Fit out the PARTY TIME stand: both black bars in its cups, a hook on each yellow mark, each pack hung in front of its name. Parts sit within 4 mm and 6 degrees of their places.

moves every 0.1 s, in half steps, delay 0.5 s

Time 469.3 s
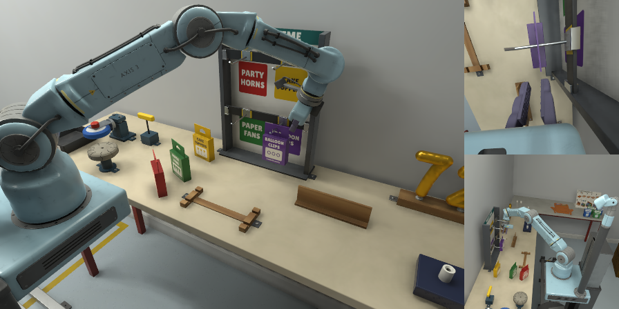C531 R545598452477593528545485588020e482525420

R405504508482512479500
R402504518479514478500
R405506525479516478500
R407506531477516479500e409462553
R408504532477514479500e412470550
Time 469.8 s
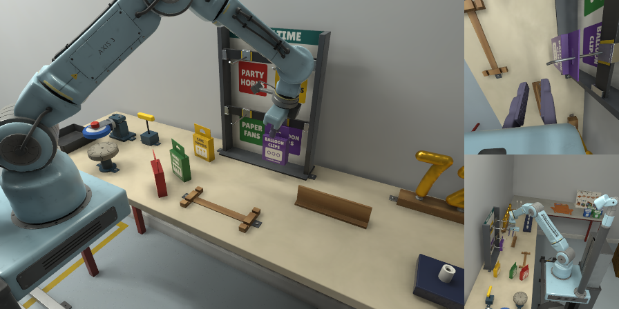C531 R527598446490597521550487586021e466503421

R415504534477514479500e415482553
R415504536478516481500e413492558
R418504537478516481500e412500561
R417502535476516481500e412506561
R415502536477516483500e415512558
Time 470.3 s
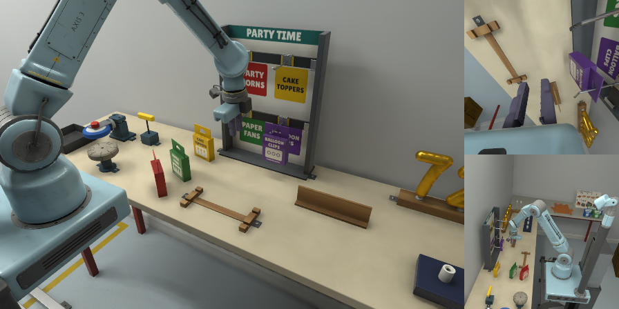C531 R501600453512599502559491580021e441490434

R416504538477518483500e410520557
R413504537475518484500e407530558
R413504537475518484500e406536557
R426514532479516484500e425540551
R445528525483512489500e449544547
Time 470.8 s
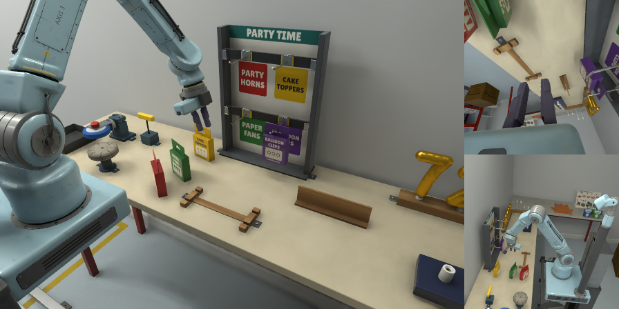C531 R477601462528593478569496572021e417490449

R467538514490506495500
R485540506495502498500
R496530500
hold
hold
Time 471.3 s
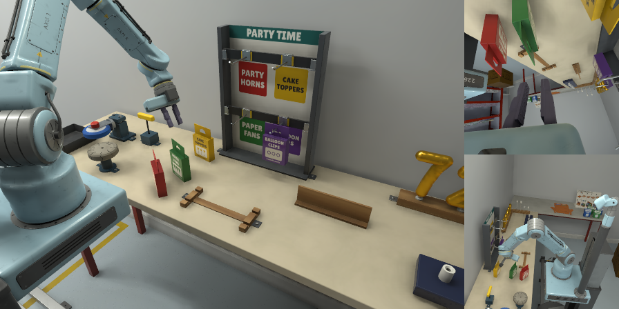C531 R456605471536582455579499561021e396500463

hold
hold
hold
hold
R499514503
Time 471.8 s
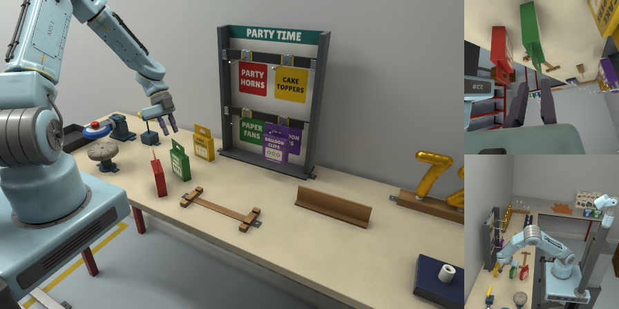C531 R454611471536581453579500561021e394505468

R497530503503500501500
R496540501
R496544500
R495538498
R495528498
R497514499
hold
